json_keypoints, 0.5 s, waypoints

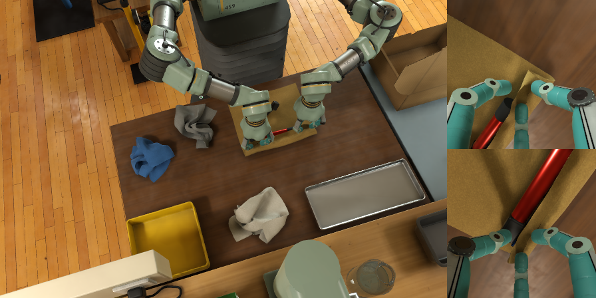R 527 -86 840, 0 0 -100, 100 0 0, 29, tips 0 -22 146, 20 11 146, -20 11 147. L 516 91 835, 0 0 -100, 50 87 0, 28, tips 0 22 146, 19 -11 147, -19 -11 147. Base. Camera 1037 -252 1953, -42 5 -91, 27 96 -7
{"right": {"points": [527.5, -86.6, 960.0, 502.9, -86.4, 840.0, 551.9, -86.3, 840.0], "thumb": [0.0, -22.4, 146.5], "index": [19.6, 11.3, 146.4], "middle": [-19.5, 11.0, 146.8]}, "left": {"points": [516.0, 91.4, 955.1, 527.8, 112.3, 835.0, 503.7, 70.2, 835.1], "thumb": [0.0, 22.1, 146.4], "index": [19.4, -11.3, 146.6], "middle": [-19.2, -11.1, 146.5]}, "base": [0.0, 0.0, 0.000]}

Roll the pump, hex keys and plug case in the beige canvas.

{"right": {"points": [527.9, -86.1, 966.4, 496.7, -86.0, 846.4, 558.8, -85.8, 846.3], "thumb": [0.0, -29.1, 146.4], "index": [25.6, 14.3, 146.4], "middle": [-25.5, 14.0, 146.8]}, "left": {"points": [516.9, 91.5, 962.0, 531.9, 118.0, 841.9, 501.2, 64.5, 842.1], "thumb": [0.0, 29.1, 146.4], "index": [25.4, -14.3, 146.6], "middle": [-25.2, -14.1, 146.5]}, "base": [0.1, 0.0, 0.000]}
